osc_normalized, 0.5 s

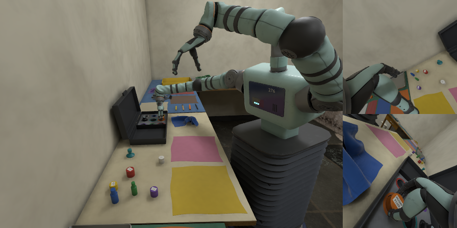R 418 -594 33, 0 0 -100, 48 88 0, 35, tips 12 13 104, 18 60 105, 3 61 106. L 497 -39 449, 0 0 -100, -100 0 0, 81, tips 13 10 103, 18 -89 104, 3 -90 105. Base. Camera 807 548 548, -35 -86 -38, -92 39 -4

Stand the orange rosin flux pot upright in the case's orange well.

[0.003, 0.000, -0.010, 0.000, 0.000, 0.000, 0.05, -0.003, -0.106, 0.018, 0.004, 0.065, 0.012, -0.002, 0.049, 0.011, 0.000, 0.000, 0.000, 0.000, 0.000, 0.000, -1.00, 0.000, 0.000, 0.000, 0.000, 0.000, 0.000, 0.000, 0.000, 0.000, 0.000, 0.000, 0.000]
